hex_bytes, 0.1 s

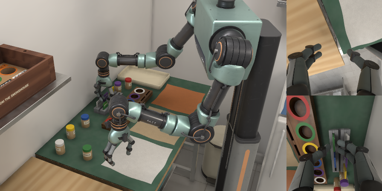R -189 1020 1556, 0 100 0, -91 0 42, 16, tips 0 -17 145, 12 16 146, -12 16 146. L -75 927 1005, 0 100 0, 77 0 63, 66, tips 0 42 146, 12 -41 146, -12 -41 146. Base. Camera 1106, 1 54 84, 100 -2 0

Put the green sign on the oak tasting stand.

7FD7FC844800800800DFB800800800800800800800800800800800800800800800795800800800800800800800800800800800800
